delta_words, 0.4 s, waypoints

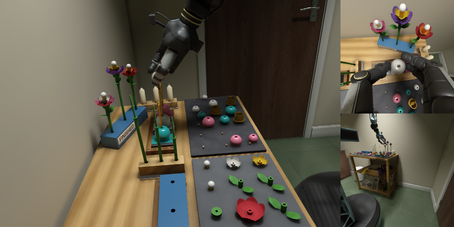R -57 247 747, -55 82 14, 16 -5 99, 35, tips 0 -28 176, 30 18 176, 0 31 179, -30 94 177. Base. Camera 1252, -4 46 89, 100 10 0

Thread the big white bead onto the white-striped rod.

R left 1 down 28 tipaway 0 close 15t500508498i500500500m500485496r500500500
